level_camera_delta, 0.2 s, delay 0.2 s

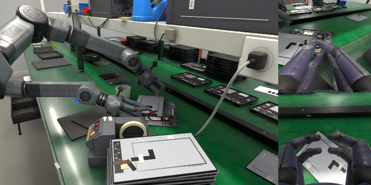R 109 416 1001, 56 75 34, 52 0 -85, 17, tips 22 -18 156, 22 18 156, -22 18 156, -22 -18 156. L 18 446 789, 92 40 2, 2 0 -100, 0, tips 22 -20 173, 22 -34 189, -22 -8 186, -22 12 187. Camera 1239, 0 39 92, 100 -1 0

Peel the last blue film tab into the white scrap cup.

R561522462500532500500t500500501i500500500m500500500r500500500 L499503501500500501500t500477480i500511499m500482501r500500500
